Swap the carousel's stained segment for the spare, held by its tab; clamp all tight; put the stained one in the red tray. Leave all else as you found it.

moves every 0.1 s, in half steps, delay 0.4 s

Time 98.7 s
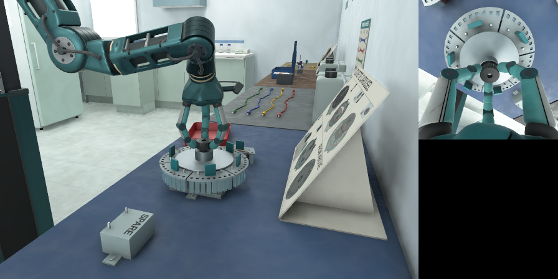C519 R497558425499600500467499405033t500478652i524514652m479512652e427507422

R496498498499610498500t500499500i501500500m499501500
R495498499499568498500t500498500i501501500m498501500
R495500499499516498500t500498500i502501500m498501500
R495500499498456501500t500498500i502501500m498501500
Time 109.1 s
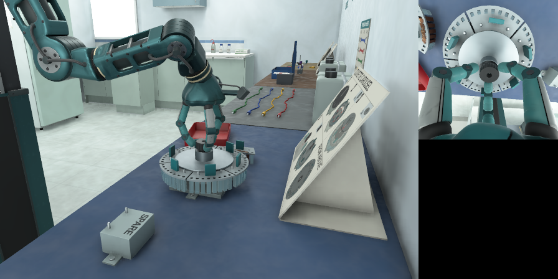C519 R497559425500600499447499415040t500470651i526515652m478512652e423509424

R502500499501474502500t500505500
R502500499t500504500
Rt500504500m501499500
Rt500505500
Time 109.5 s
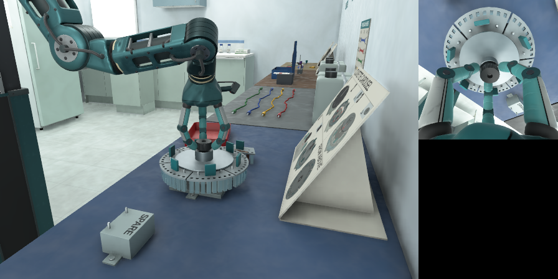C519 R497559425501600500511500401039t500474652i527516652m478513653e434504421

Rt500508497i489494496m511493495
R502500496t500513494i482490492m519489490
Rt500514493i481489492m521488489
R502500496t500516492i481489491m524487487
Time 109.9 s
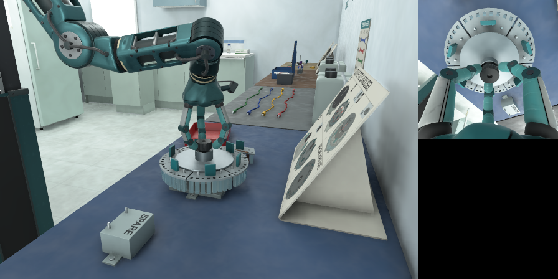C519 R497559425500600501512501401037t500477653i527516652m477513653e434503421

Rt500519490i478487489m526485484
Rt500522488i475486486m529483481
Rt500524486i472484483m532481478
R502500496498520501500t500527484i469482480m535480475
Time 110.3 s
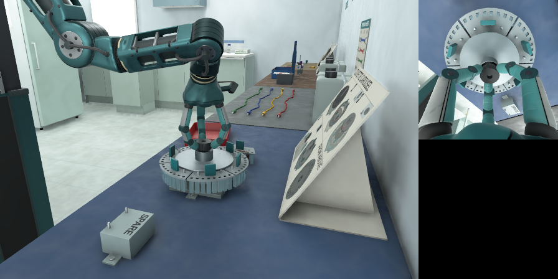C519 R497559425500600501512501401032t500479652i523513651m479512652e435503421

R502500496497558499500
R504498495499592498500
R502498496499610498500
R501500495500616500500
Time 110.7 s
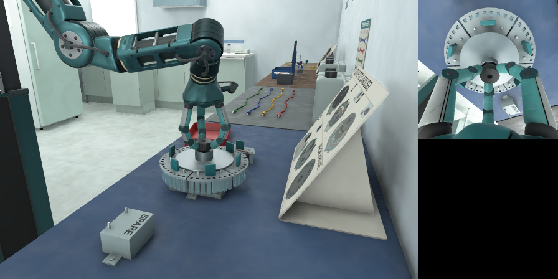C519 R497559425500600500508500400030t500480651i522513651m479512652e434504421

R501500495500618500500
R499500494499618498500t500514493i483491492m519489490
R497500495499618498500t500499500i499500500m501500500
R498498497499592498500i501500500m499500500
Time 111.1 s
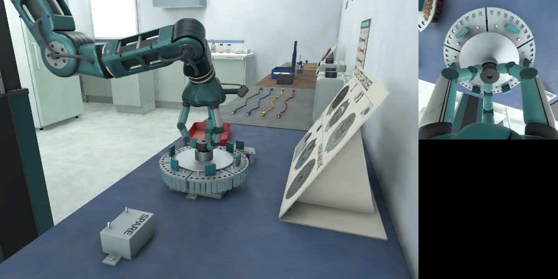C519 R497559425499600500441499419030t500480651i522513651m479512652e423510424

Rt500499500i501501500m499501500
R498500497499486498500t500499500i502501500m499501500
R499500498500434500500t500499500i502501500m498501500
R499500498498402501500t500491500i506504501m494503500
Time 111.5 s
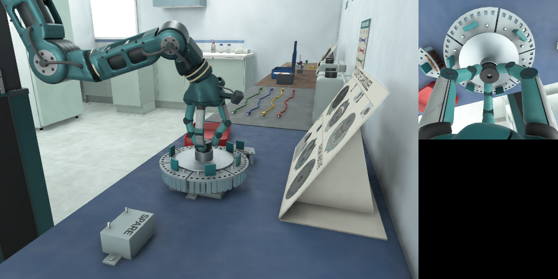C519 R498559424500600501401500483034t500477652i523514651m478513652e416513428

R500500500500392500500t500490500i505503501m494504500
R500500500502390499500t500499500i498499501m500500499
R500500500502390499500t500499500i497498501m501500500
R500500500500390500500t500499500m501500500
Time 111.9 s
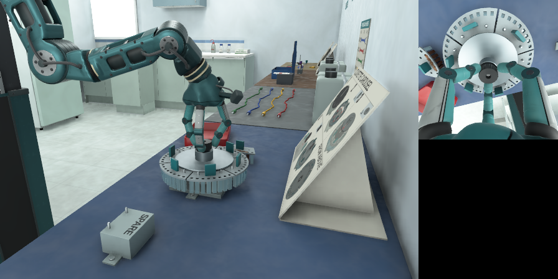C519 R497559424499600499413499451040t500474652i526515651m475514653e418512426

R502500499500390500500t500497500i496498500m499501500
R502498499501412502500i495497500
R500498500501450502500
R498500501501480502500i496497500
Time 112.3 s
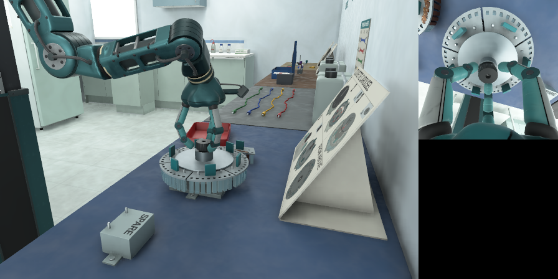C519 R497559424501600499473500404045t500469652i526515653m473515652e428507422

R498500501500492500500i495497500
R500500500500520500500t500511497i486492494m513492496
R500500500498566501500t500522492i474485484m526485487
R497502499498602501500t500529486i465480473m535480478
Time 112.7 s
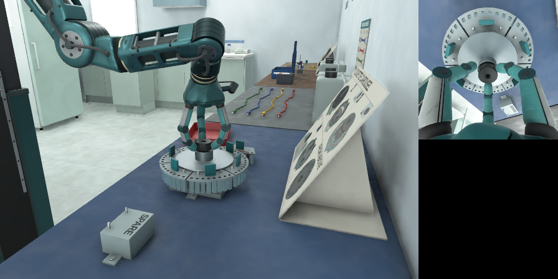C519 R497559424500600500516500401044t500467652i522513653m472516652e435503421

R494500501500616500500t500522488
R495498503502618499500t500521489i468482475m530483480
R495498503502618499500
R498498504499618498500t500511495i482490490m516491492
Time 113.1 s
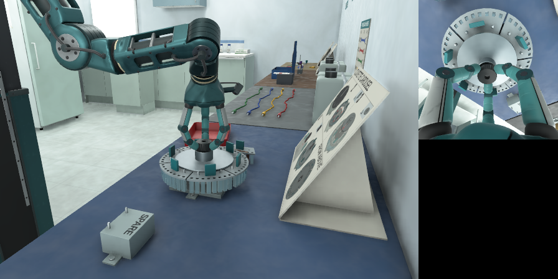C519 R498559424500600499478499402031t500475650i518510652m478513650e430506422

R498498504499618498500t500501500i500500501m501500500
R499498505501592497500t500499500i501500500m499500500
R500498504t500499500i501501500m499501500
R500500504499486498500t500498500i501500499m499501500
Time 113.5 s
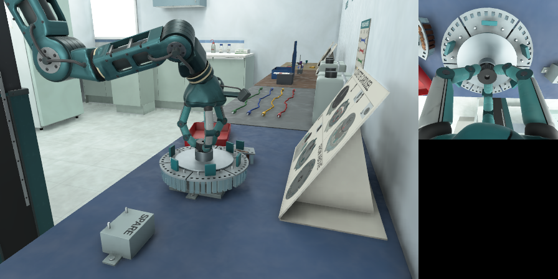C519 R497559423499600500413499450030t500476650i518510651m478513650e418512426

R501500502500434500500t500498500i501500499m498501500
R500500500500402500500t500497500i501500499m498501500
R502498499502392499500
R502498499502390499500t500500502m501500502
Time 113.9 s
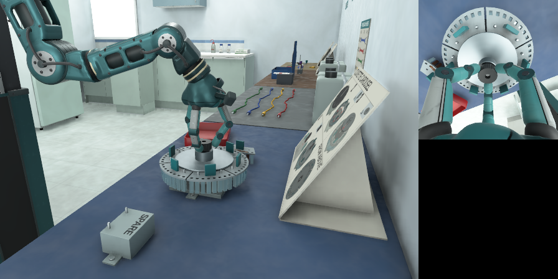C519 R497559424500600500402500482036t500473650i522512653m477513651e415513428

R504500500500390500500t500500502i501500500
R503500501500390500500t500501502
R502500499500390500500t500504501m504498501
R500498500502414499500m504497500
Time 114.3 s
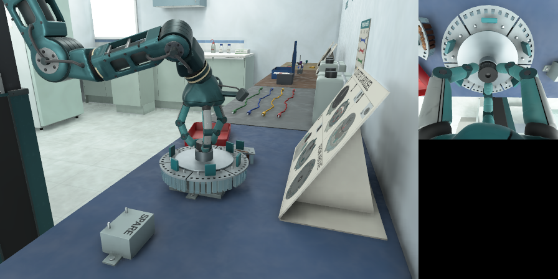C519 R497559424500600500438500421040t500470651i523513652m475514651e422510424

R500498500503456501500t500505500m505497500
R500500500501488502500t500506499m501499499
Rt500506499
Rt500511496i488493495m515491493
